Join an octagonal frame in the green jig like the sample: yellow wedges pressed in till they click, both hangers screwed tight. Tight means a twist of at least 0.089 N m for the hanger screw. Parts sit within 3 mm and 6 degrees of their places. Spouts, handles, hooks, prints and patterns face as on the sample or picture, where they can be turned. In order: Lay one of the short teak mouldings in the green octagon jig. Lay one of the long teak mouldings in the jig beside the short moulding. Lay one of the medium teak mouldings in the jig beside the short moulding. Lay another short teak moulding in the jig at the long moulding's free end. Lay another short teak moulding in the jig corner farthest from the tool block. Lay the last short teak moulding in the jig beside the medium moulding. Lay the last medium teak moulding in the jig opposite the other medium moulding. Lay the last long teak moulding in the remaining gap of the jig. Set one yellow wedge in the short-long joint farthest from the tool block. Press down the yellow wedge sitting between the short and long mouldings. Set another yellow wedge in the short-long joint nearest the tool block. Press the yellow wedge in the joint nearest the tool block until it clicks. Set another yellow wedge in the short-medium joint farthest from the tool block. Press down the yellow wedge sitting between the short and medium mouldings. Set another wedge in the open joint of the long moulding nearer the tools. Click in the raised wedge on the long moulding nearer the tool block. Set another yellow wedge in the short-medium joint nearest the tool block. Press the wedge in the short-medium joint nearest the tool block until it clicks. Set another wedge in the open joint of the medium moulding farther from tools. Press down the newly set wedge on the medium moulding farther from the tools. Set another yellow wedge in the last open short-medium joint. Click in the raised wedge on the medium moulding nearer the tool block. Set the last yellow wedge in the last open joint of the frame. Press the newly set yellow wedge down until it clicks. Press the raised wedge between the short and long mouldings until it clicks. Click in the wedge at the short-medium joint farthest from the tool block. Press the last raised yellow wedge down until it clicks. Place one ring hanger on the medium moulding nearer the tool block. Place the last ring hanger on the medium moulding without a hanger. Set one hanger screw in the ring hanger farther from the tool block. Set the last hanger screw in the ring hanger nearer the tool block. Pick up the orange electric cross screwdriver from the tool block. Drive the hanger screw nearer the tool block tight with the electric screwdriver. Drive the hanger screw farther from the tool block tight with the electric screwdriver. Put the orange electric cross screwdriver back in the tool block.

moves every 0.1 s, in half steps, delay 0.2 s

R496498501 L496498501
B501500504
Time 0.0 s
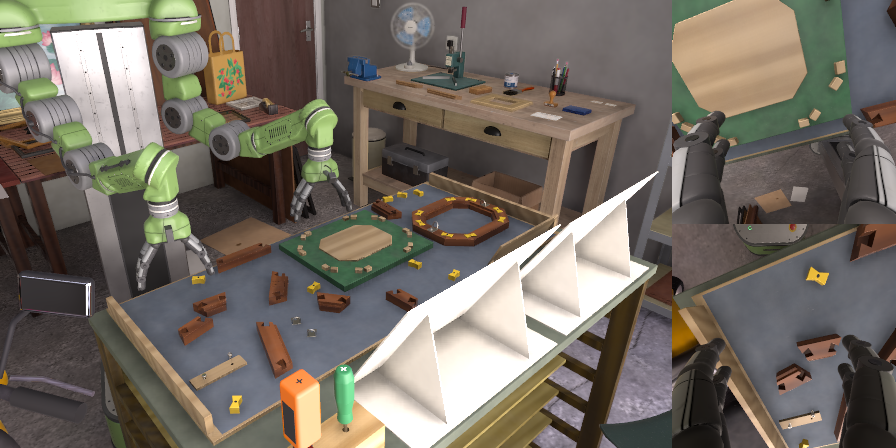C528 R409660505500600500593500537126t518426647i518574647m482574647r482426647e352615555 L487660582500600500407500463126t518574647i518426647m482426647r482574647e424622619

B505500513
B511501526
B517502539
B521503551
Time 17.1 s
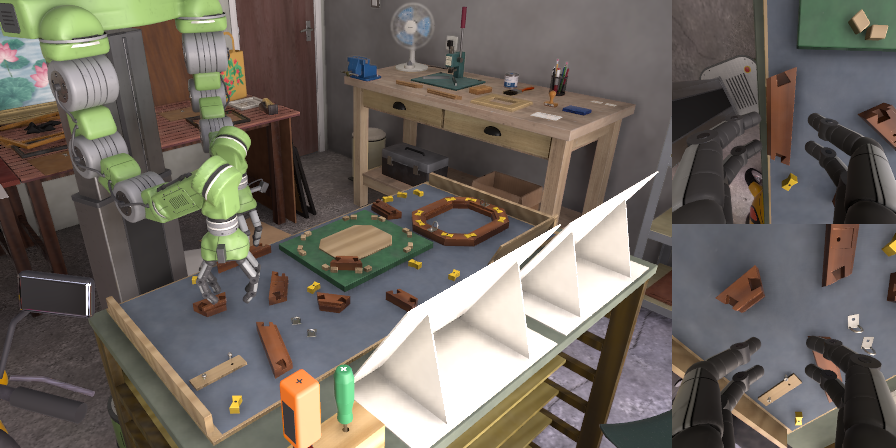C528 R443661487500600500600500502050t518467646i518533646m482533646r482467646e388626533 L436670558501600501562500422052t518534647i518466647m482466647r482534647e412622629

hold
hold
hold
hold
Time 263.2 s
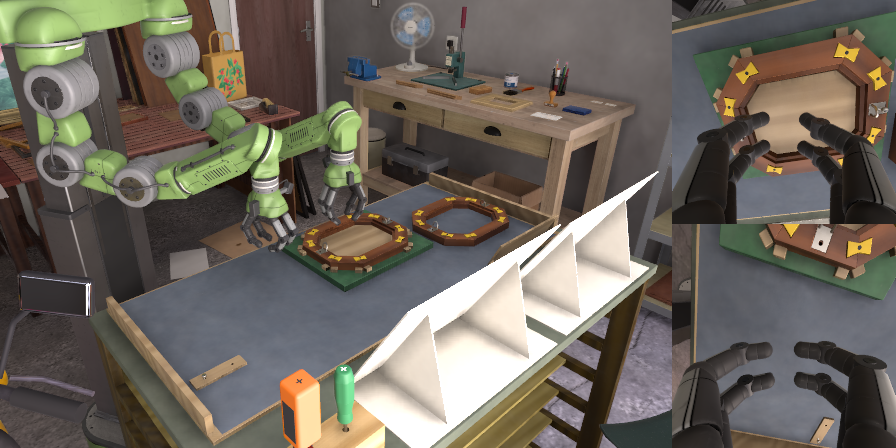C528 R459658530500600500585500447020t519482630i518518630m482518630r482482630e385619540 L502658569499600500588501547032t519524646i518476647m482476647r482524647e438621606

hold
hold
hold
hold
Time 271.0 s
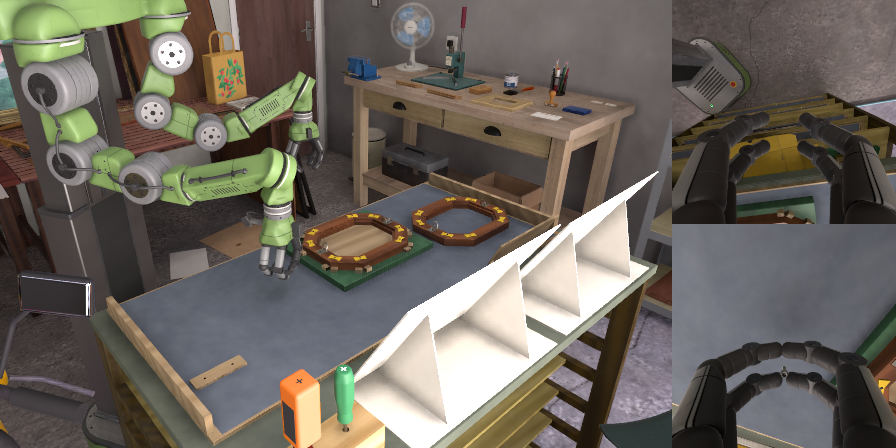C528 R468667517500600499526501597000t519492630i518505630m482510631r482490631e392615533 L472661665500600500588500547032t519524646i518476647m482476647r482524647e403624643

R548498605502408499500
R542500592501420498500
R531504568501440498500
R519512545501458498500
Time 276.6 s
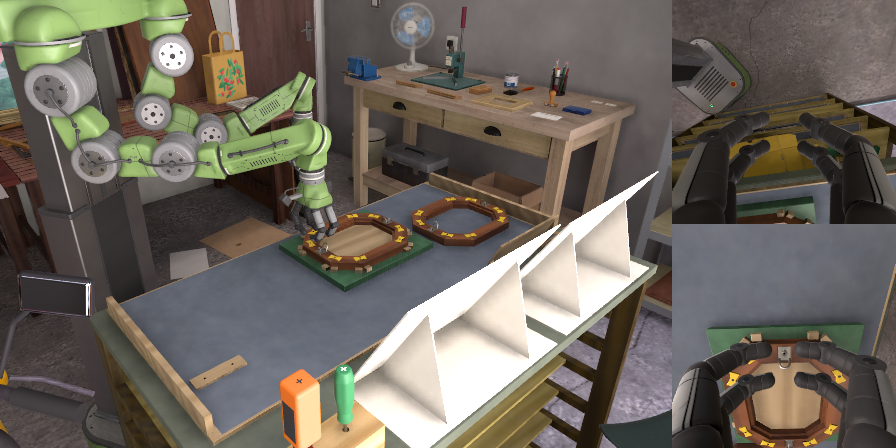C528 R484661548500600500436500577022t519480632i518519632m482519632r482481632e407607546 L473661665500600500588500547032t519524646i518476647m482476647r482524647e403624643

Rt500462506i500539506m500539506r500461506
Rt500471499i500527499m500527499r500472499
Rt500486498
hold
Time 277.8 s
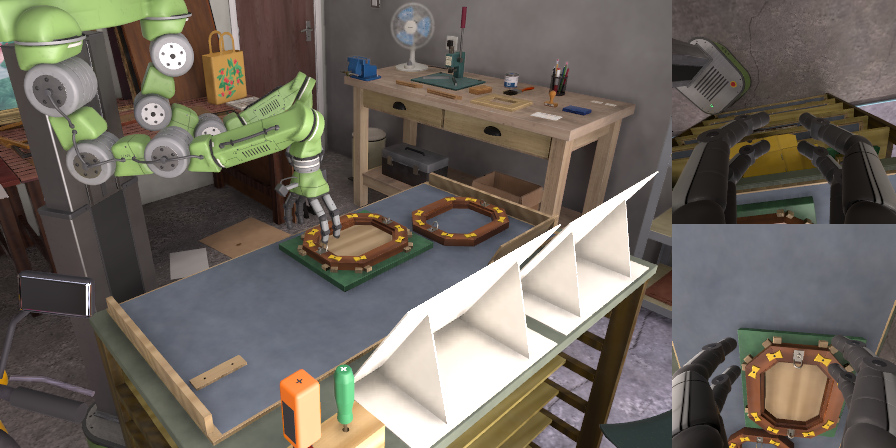C528 R483649537506600493428509569104t519441647i518560647m482560647r482440647e404603543 L473661665500600500588500547032t519524646i518476647m482476647r482524647e403624643

R486418367470462490500t500506500i500488500m500488500r500512500
R486440365469462492500t500507500i500489500m500488500r500512500
R486464365467462494500t500508500i500495500m500495500r500505500e481512468
R486486365466462497500t500508500i500495500m500495500r500505500e481528468
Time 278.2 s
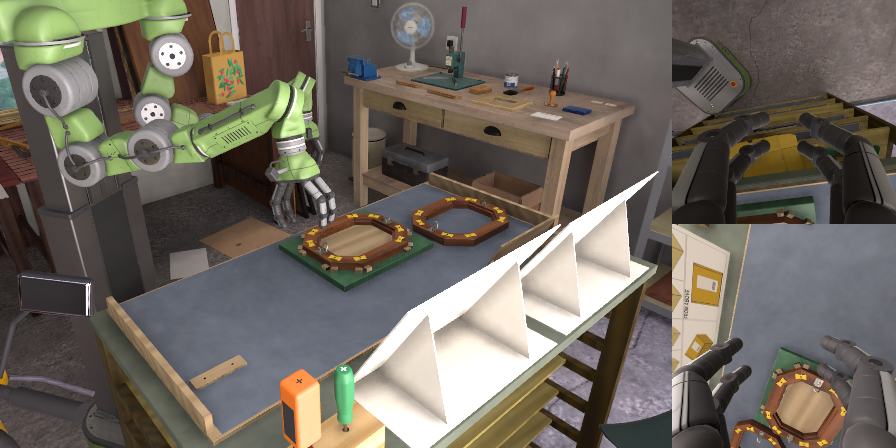C528 R481631510517596478414526544083t519448646i518547647m482546647r482454647e399597537 L472661665500600500588500547032t519524646i518476647m482476647r482524647e403624643

R488496364464464497500t500509500i500496500m500497500r500503500e481536468 Le502500499
R488500366464464497500t500498500i500497500
R486500367464466497500t500503500i500490499m500490499r500510499
R486502367463466500500t500504500i500499500m500499500r500501500
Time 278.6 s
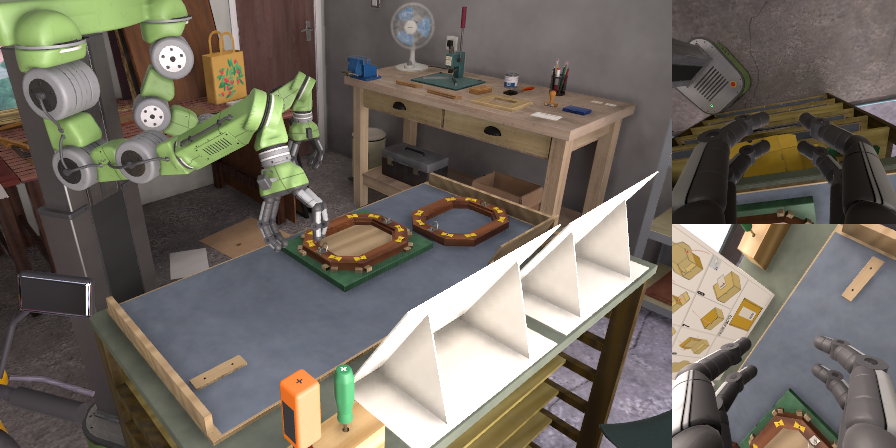C528 R479628482527589462407534513067t519457646i518541647m482541647r482459647e395601530 L473661665500600500588500547032t519524646i518476647m482476647r482524647e403625643

R486502367461468500500t500505500i500496500m500497500r500503500
R488502366459468503500t500503500i500503500m500504500r500497500
R488502366459470503500r500498500
R488502366458472505500
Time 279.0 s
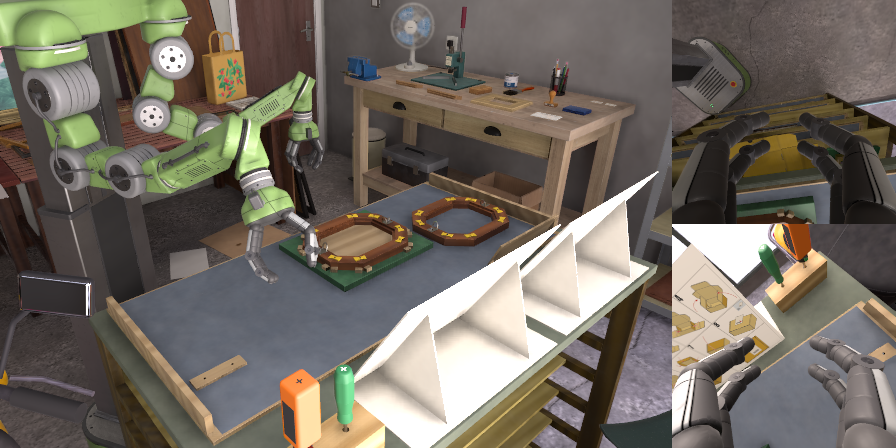C528 R477628455537577449407532482060t519460647i518536647m482537647r482463646e391606523 L472661665500600500588500547032t519524646i518476647m482476647r482524647e403624643

R488502366458472505500m500501500
R489502370458474505500
R489502377458478505500e496502454
R489502393464482506500e499496459
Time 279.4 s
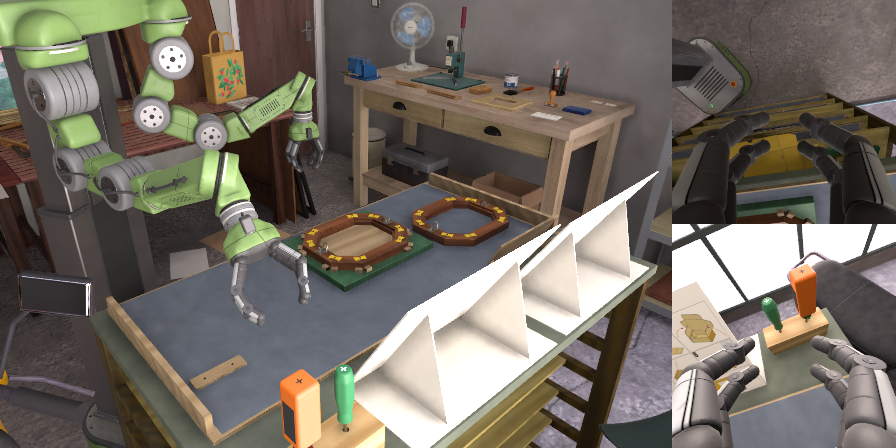C528 R475628427545563437412519456062t519460647i518538646m482539646r482462646e389610515 L472661665500600500588500547032t519524646i518476647m482476647r482524647e403624643

R491500415471486506500
R494500441478490504500
R497500466486494502500
R498500486
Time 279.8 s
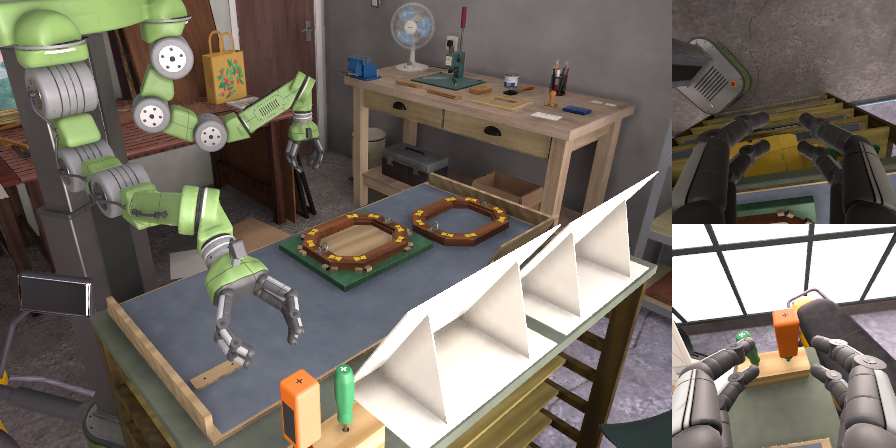C528 R473628406550550430418502443062t519460647i518539646m482539646r482462646e389609506 L472661665500600500588500547032t519524646i518476647m482476647r482524647e403624643

hold
R499496502499500498500
hold
hold
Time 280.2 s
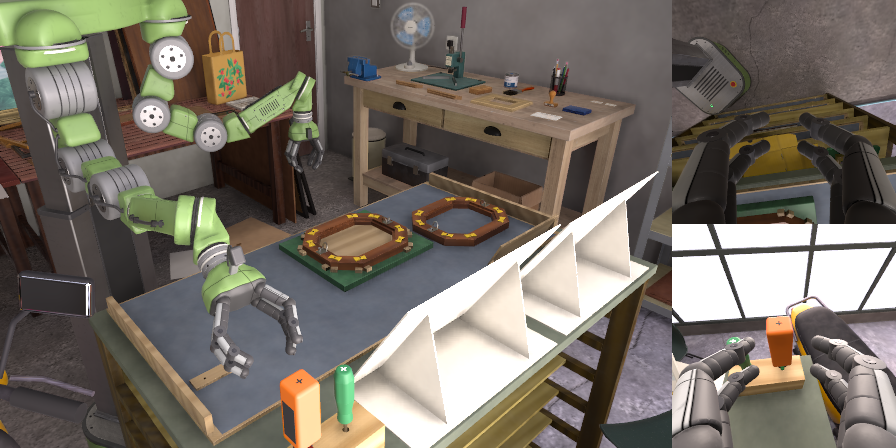C528 R473629402551547428419500442062t519460647i518539646m482539646r482462646e389610503 L472661665500600500588500547032t519524646i518476647m482476647r482524647e403624643

hold
hold
R499498504
hold
R499498504
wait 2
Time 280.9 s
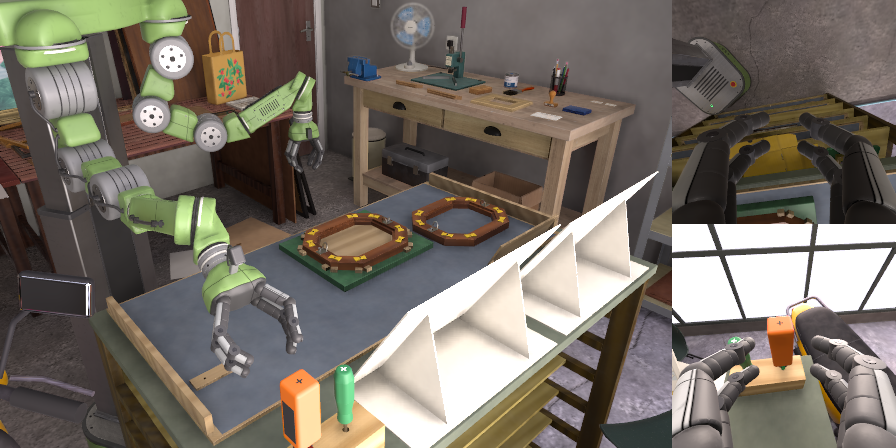C528 R473629403552547428419500442062t519460647i518539646m482539646r482462646e389610504 L472661665500600500588500547032t519524646i518476647m482476647r482524647e403624643

hold
R498500501
hold
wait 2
R509504493
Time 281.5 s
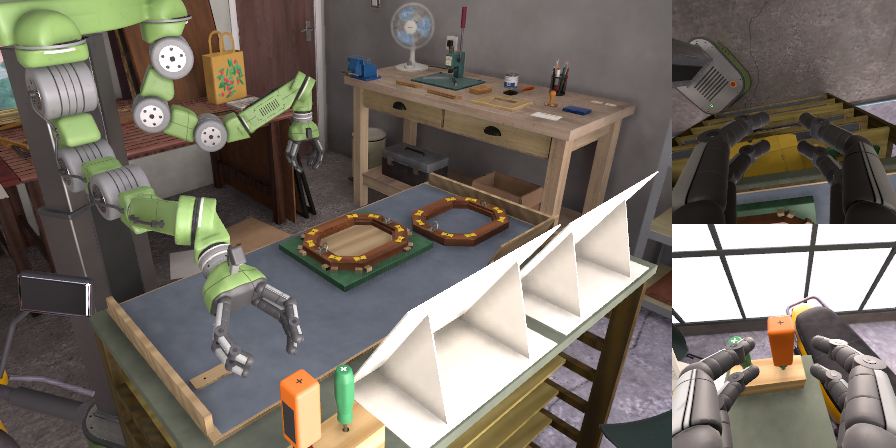C528 R474629403552547428419500442062t519460647i518539646m482539646r482462646e389610504 L472661665500600500588500547032t519524646i518476647m482476647r482524647e403624643

R518512483
R527520472
R532524464500502500500
R531526462
R525524464
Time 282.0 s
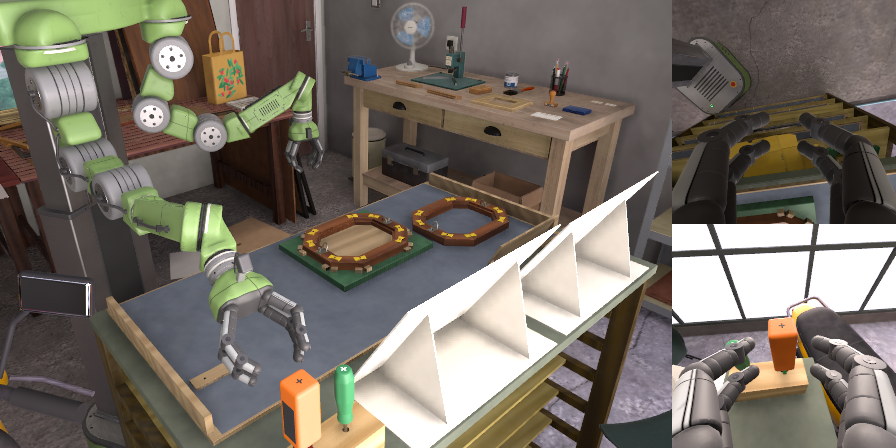C528 R477631399551547428419500442062t519460647i518539646m482539646r482462646e392608501 L472661665500600500588500547032t519524646i518476647m482476647r482524647e403624643

R517518472
R511510480
R504504493
hold
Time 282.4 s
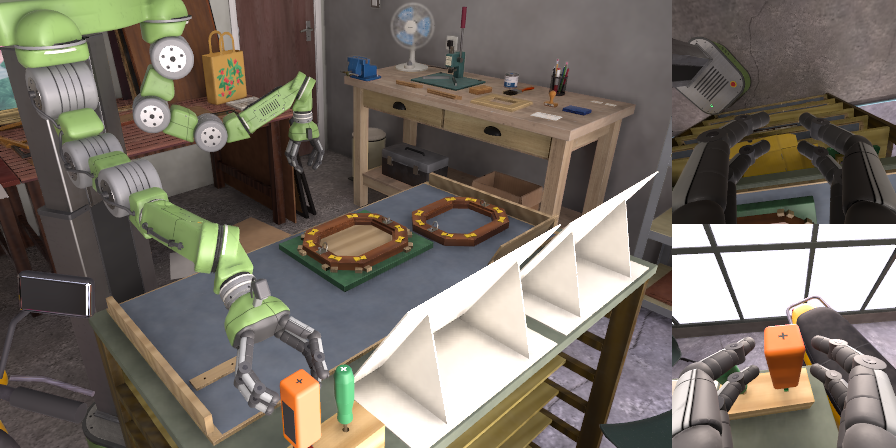C528 R483636392551547428418500442062t519460647i518539646m482539646r482462646e398603494 L473661665500600500588500547032t519524646i518476647m482476647r482524647e403624643

R499498502
hold
hold
Rt500503500i500497500m500497500r500503500
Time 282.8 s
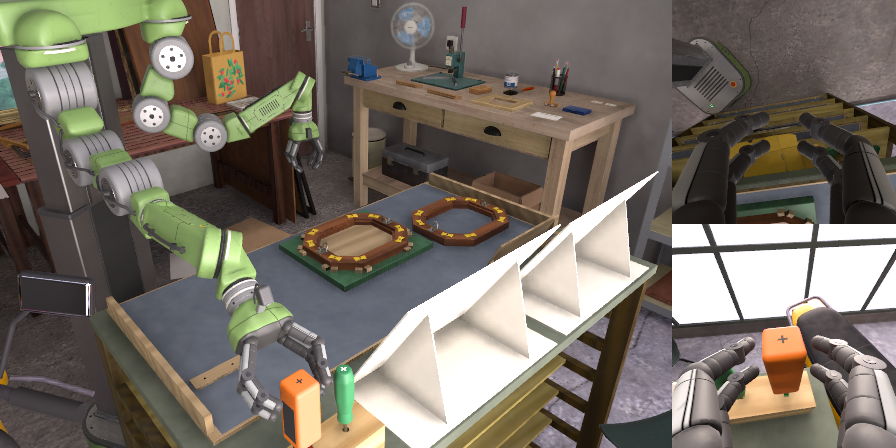C528 R484637391551547428418500442062t519460647i518539646m482539646r482462646e399602492 L472661665500600500588500547032t519524646i518476647m482476647r482524647e403624643

R498500501499500498500t500508500i500492500m500492500r500508500
Rt500512500i500488500m500488500r500512500
R498498501t500512500i500488500m500488500r500512500
Rt500512500i500488500m500488500r500512500
Rt500503499i500495499m500495499r500505499
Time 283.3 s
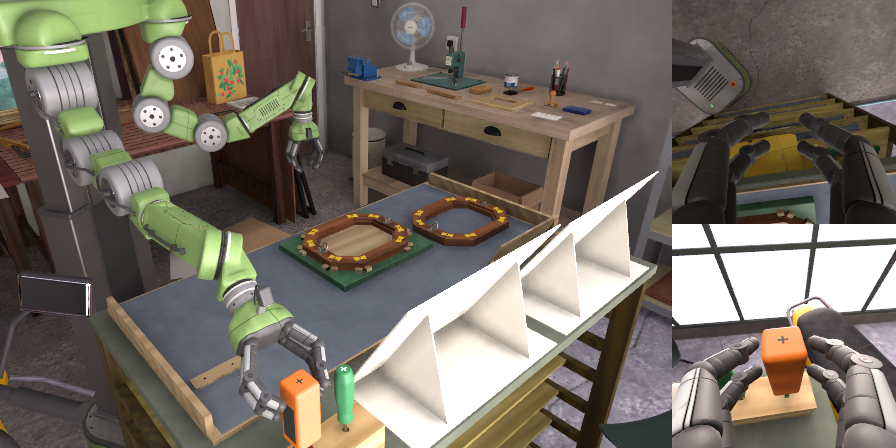C528 R484638390551547428418500442049t519467647i518533646m482533646r482468646e399602492 L472661665500600500588500547032t519524646i518476647m482476647r482524647e403624643

Rt500516494i500477492m500476492r500522492
Rt500529486i500459479m500458479r500539479
Rt500536482i500453472m500452472r500547472
Rt500534483i500454473r500545473
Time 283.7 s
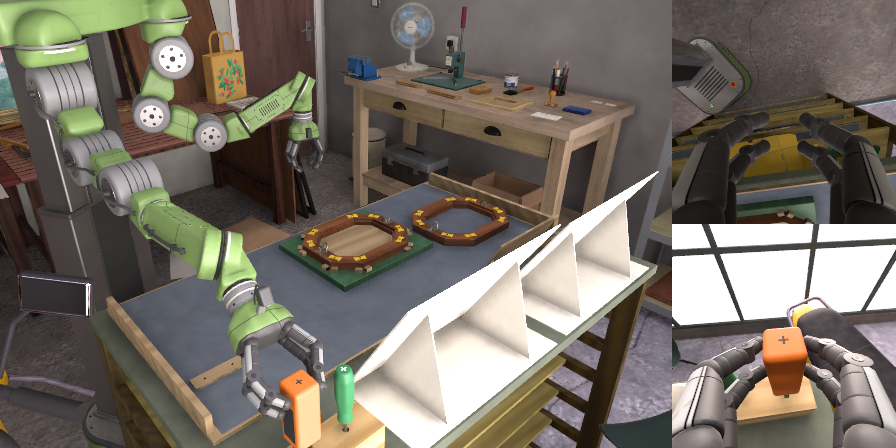C528 R484637390551547428418500442038t519473647i518526646m482528647r482474646e400602492 L472661665500600500588500547032t519524646i518476647m482476647r482524647e403624643

Rr500545474
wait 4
R497494503
hold
hold
R497486503
R497474505
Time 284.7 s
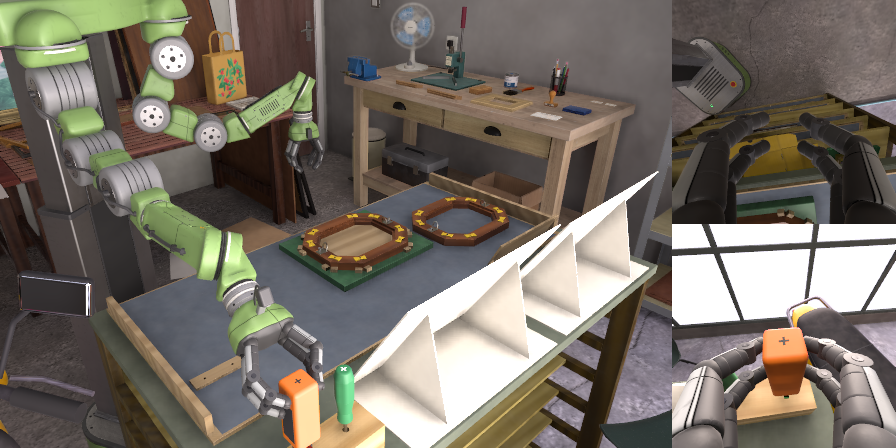C528 R484638390551547428418500442035t519474646i518525646m482527646r482476645e399602492 L472661665500600500588500547032t519524646i518476647m482476647r482524647e403624643

R497454505
R497438503
R497424503
R497422503
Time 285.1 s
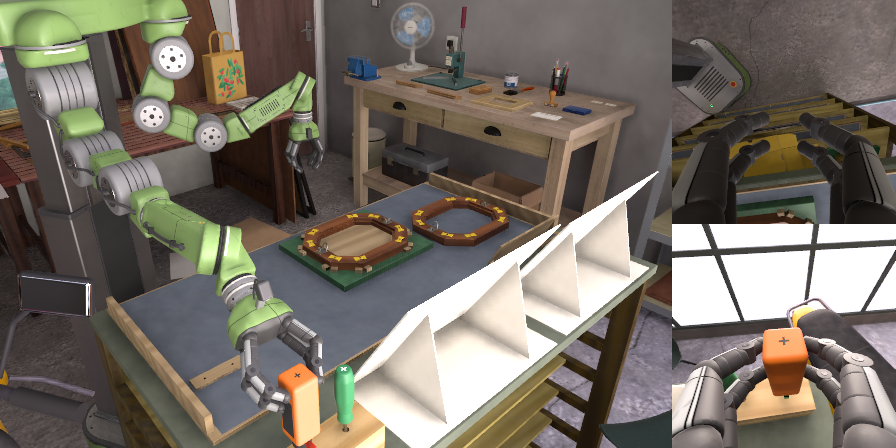C528 R484634390551547428418500442035t519474646i518525645m482527646r482476645e399601493 L472661665500600500588500547032t519524646i518476647m482476647r482524647e403624643

R499430504
R499444502
R499466502
hold
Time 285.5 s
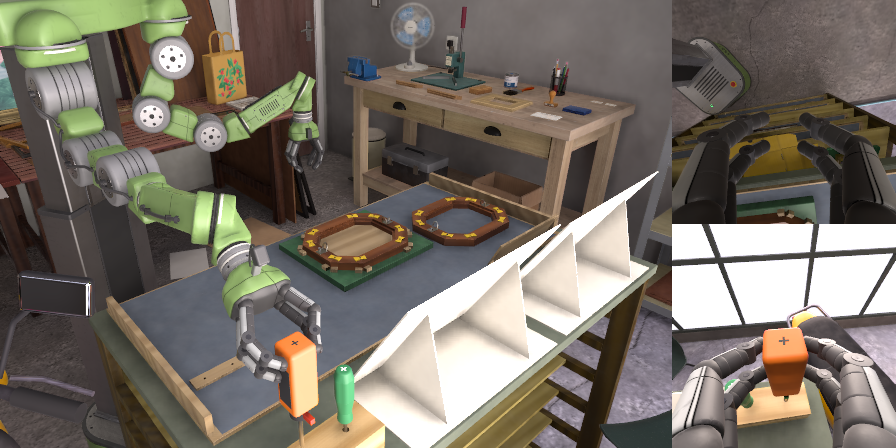C528 R484620390551547428418500442035t519474646i518525646m482527646r482476645e399596492 L472661665500600500588500547032t519524646i518476647m482476647r482524647e403624643

hold
hold
R492496515
R485496529
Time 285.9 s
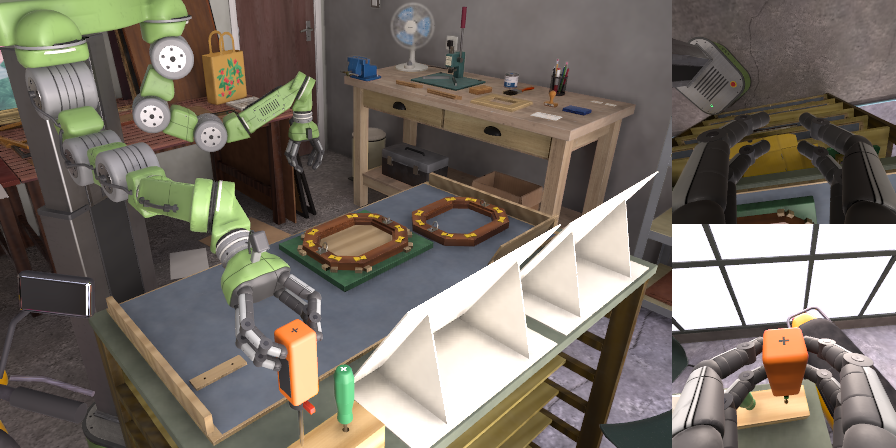C528 R484616390551547428418500442035t519474646i518525646m482527646r482476645e399594492 L472661665500600500588500547032t519524646i518476647m482476647r482524647e403624643

R477496552
R468494573498502501500
R459496600
R454496620
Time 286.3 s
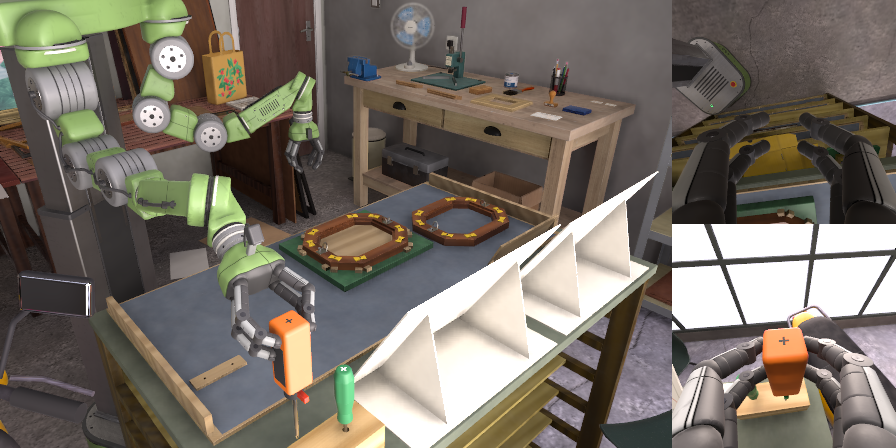C528 R481616397551547428418500442035t519474646i518525646m482527646r482476645e397598496 L472661665500600500588500547032t519524646i518476647m482476647r482524647e403624643

R457496632
R460496633
R464498634500500500500
R470498633
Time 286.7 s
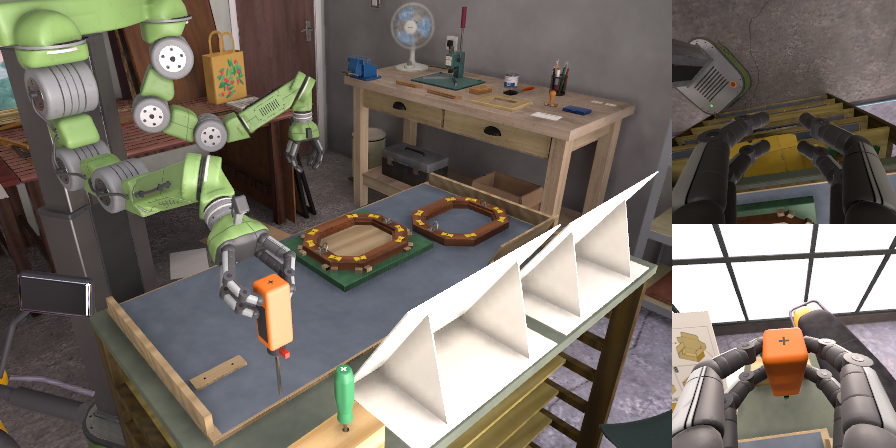C528 R473616421551546427418500443035t519474646i518525646m482527646r482476645e387610512 L472661665500600500588500547032t519524646i518476647m482476647r482524647e403624643

R476500633
R481498634
R487500634
R491498633
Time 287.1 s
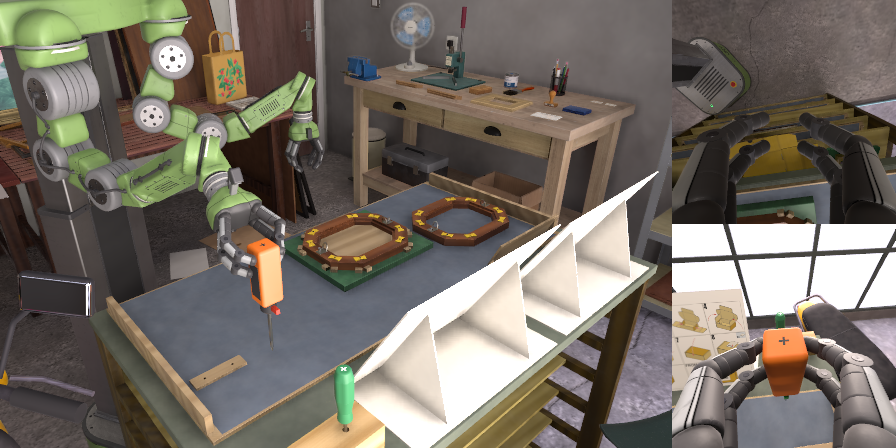C528 R467616448551546427418500443035t519474646i518525646m482527646r482476645e376617529 L472661665500600500588500547032t519524646i518476647m482476647r482524647e403624643

R497500632
R501498632
R507500633
R512498634
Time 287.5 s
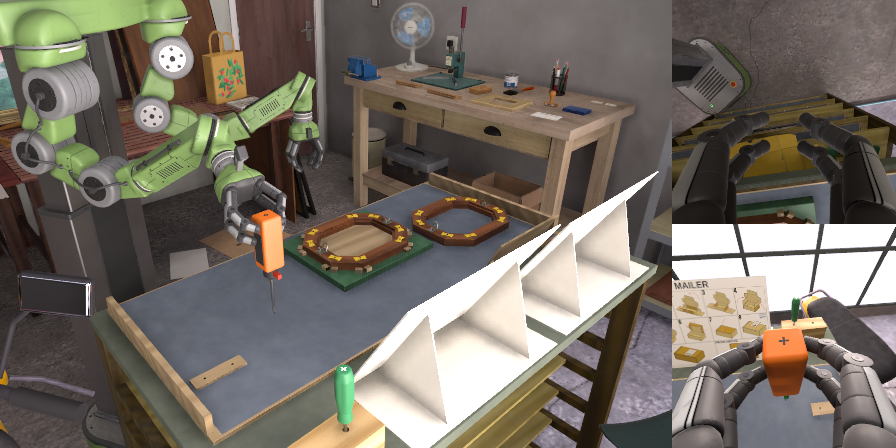C528 R466616475551546427418500443035t519474646i518525646m482527646r482476645e367619539 L472661665500600500588500547032t519524646i518476647m482476647r482524647e403624643

R518500634
R524500632
R528500633
R533498634500498500500
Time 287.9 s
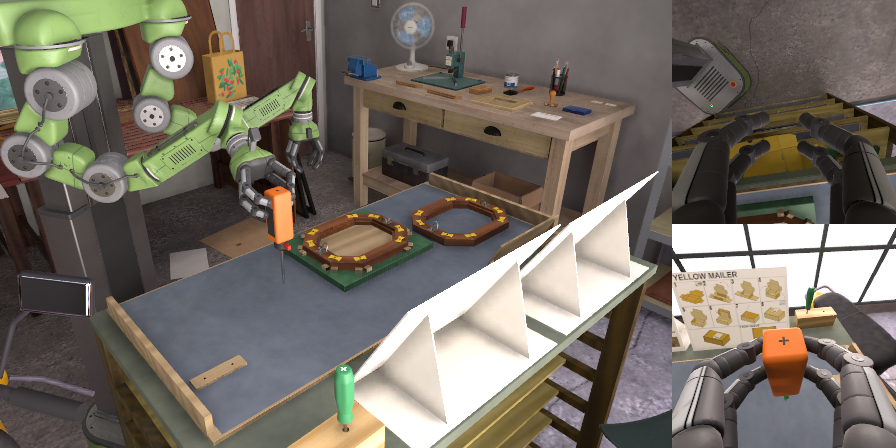C528 R469616502551546427418500443035t519474646i518525646m482527646r482476645e366619544 L472661665500600500588500547032t519524646i518476647m482476647r482524647e403624643

R539498634
R542498631
R544498621
R541500605
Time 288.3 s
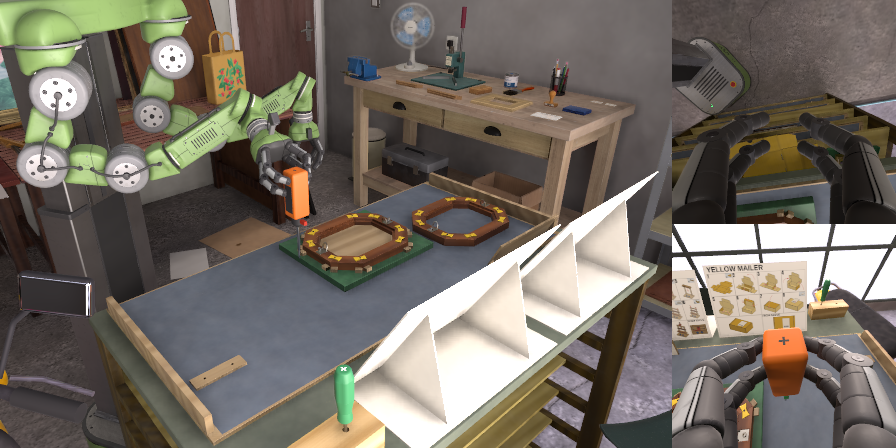C528 R477616529551546427418499443035t519474646i518525646m482527646r482476645e375616551 L473661665500600500588500547032t519524646i518476647m482476647r482524647e403624643

R532504580
R524508558
R510514530
R503516512
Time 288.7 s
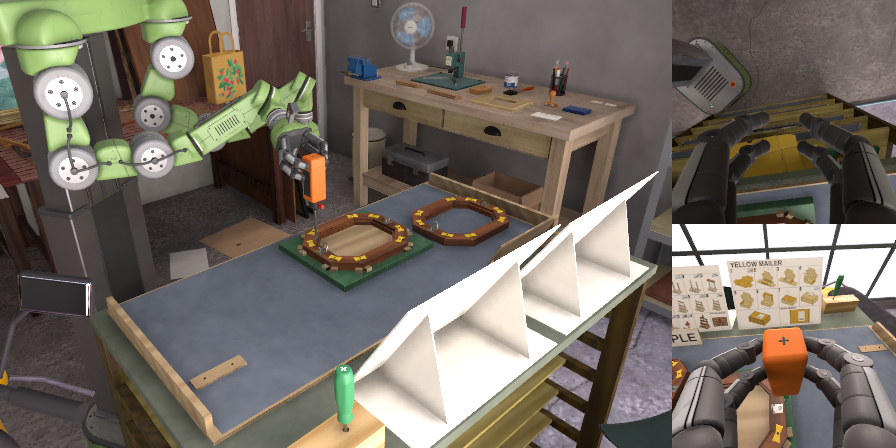C528 R485617549551546427418499443035t519474646i518525646m482527646r482476645e386611561 L473661665500600500588500547032t519524646i518476647m482476647r482524647e403624643

R498512501
hold
hold
hold
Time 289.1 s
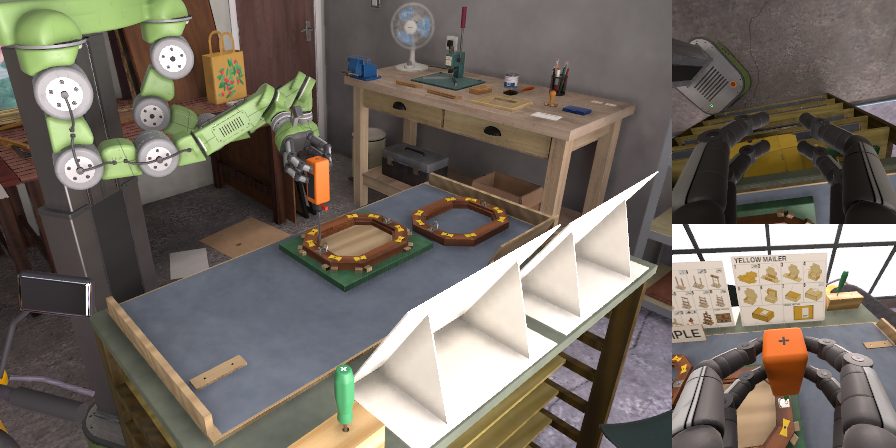C528 R487620552551546427418500442035t519474646i518525646m482527646r482476645e388611563 L472661665500600500588500547032t519524646i518476647m482476647r482524647e403624643

Re507510504
hold
hold
hold
hold
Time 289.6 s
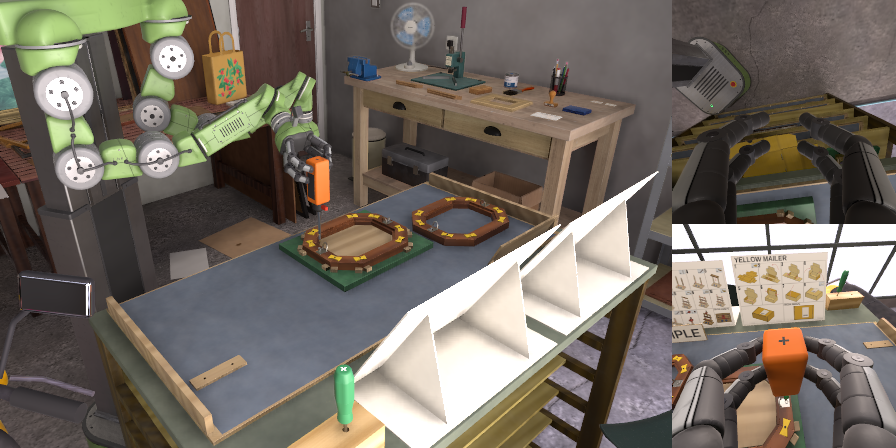C528 R487620552551546427418500442035t519474646i518525646m482527646r482476645e388612563 L473661665500600500588500547032t519524646i518476647m482476647r482524647e403624643

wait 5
R495498497
R495498495
hold
hold
hold
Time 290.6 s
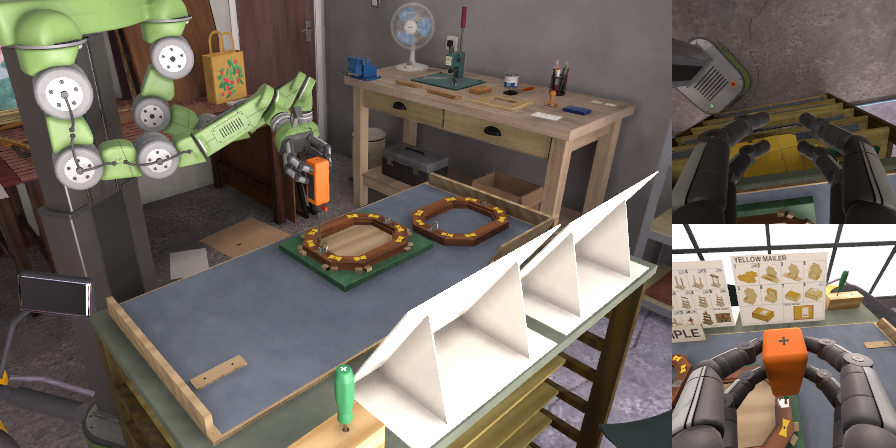C528 R486620551551546427418500442035t519474646i518525646m482527646r482476645e388612563 L473661665500600500588500547032t519524646i518476647m482476647r482524647e403624643

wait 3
R498504499
R498510501
R496514501
R496512501
R496510499
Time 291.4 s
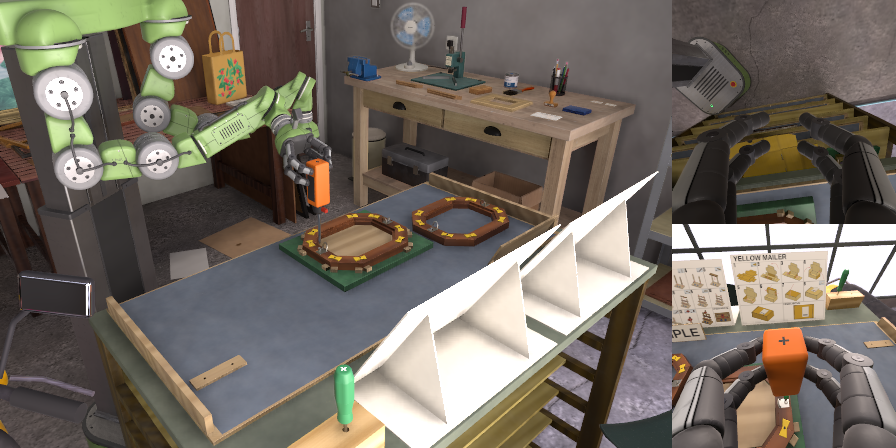C528 R487621551551546427418500442035t519474646i518525646m482527646r482476645e388613563 L473661665500600500588500547032t519524646i518476647m482476647r482524647e403624643

R498506499
R498506499
R496506499
R496508499
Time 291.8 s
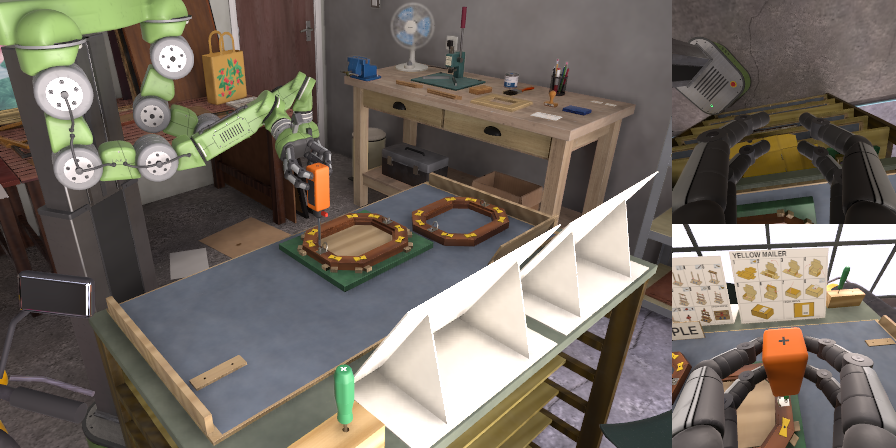C528 R487624552551546427418499442035t519474646i518525646m482527646r482476645e388614563 L473661665500600500588500547032t519524646i518476647m482476647r482524647e403624643

R496510499500500500500
R498512499
R498516499
R498518499
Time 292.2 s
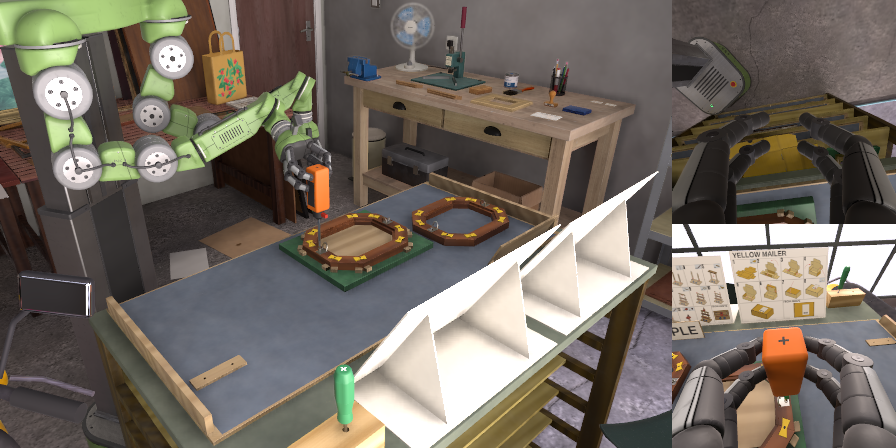C528 R486625552551546427418500442035t519474646i518525645m482527645r482476645e388614563 L472661665500600500588500547032t519524646i518476647m482476647r482524647e403624643

hold
R499518496
R499518496
hold
